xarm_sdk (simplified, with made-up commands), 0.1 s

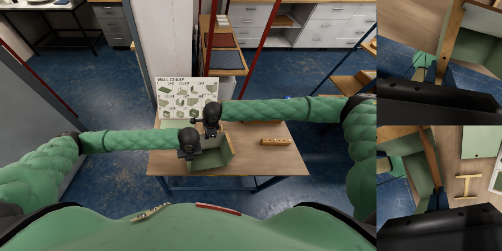R 543 -103 172, 0 3 -100, 99 16 0, 2. L 424 -4 154, 0 0 -100, 15 -99 0, 16. Base. Head 0 54. Camera 136 -1 858, 57 0 -82, 0 -100 0
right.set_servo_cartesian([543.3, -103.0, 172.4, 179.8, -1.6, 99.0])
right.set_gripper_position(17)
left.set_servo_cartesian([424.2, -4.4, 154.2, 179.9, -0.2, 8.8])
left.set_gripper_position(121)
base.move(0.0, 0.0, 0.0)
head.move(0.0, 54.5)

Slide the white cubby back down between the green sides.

right.set_servo_cartesian([543.5, -103.4, 166.0, 179.8, -1.6, 99.0])
right.set_gripper_position(3)
left.set_servo_cartesian([424.3, -4.9, 153.4, 178.9, -0.1, 8.6])
left.set_gripper_position(0)
base.move(0.1, 0.0, 0.0)
